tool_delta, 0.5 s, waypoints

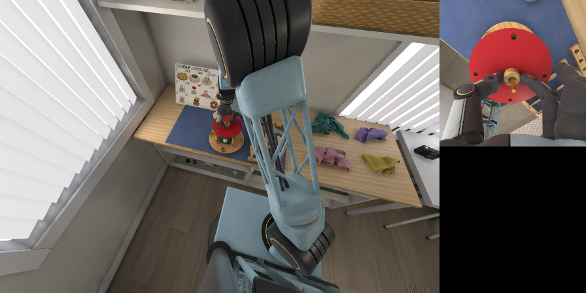R 49 701 585, 5 100 3, 86 -6 50, 30, tips 0 -29 175, 30 95 176, 0 24 178, -30 95 176. Base. Camera 899, 0 86 51, 100 0 0

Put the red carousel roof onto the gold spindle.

R499500512500500500485t500520493i500500500m500470487r500500500 B500500500
